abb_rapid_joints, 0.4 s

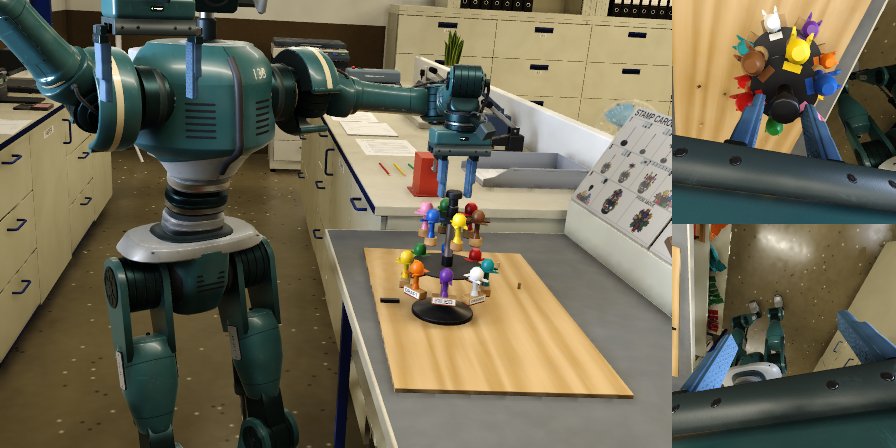R joints -21 135 48 97 -46 99 -142, 388 -269 480, 0 0 -100, 0 -100 0, 110. L joints 65 76 -50 118 92 -106 12, 371 354 264, 0 0 -100, -47 -88 0, 41. Torso joints 481. Base. Camera 1334 -678 621, -75 58 -30, 60 80 5
T_ROB_R: MoveAbsJ [-21.5,135.2,47.7,96.6,-46.2,99.3,-142.4], vmax, fine, tool0;
T_ROB_R: g_MoveTo 110.0;
T_ROB_L: MoveAbsJ [64.8,75.7,-50.5,118.1,91.5,-106.2,12.3], vmax, fine, tool0;
T_ROB_L: g_MoveTo 40.7;
Set_torso [481.1];
Set_base [0.0,0.0,0.0];

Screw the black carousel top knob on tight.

T_ROB_L: MoveAbsJ [64.9,75.6,-50.5,118.1,91.5,-106.2,12.3], vmax, fine, tool0;
T_ROB_L: g_MoveTo 0.7;
Set_base [-0.1,0.0,0.0];
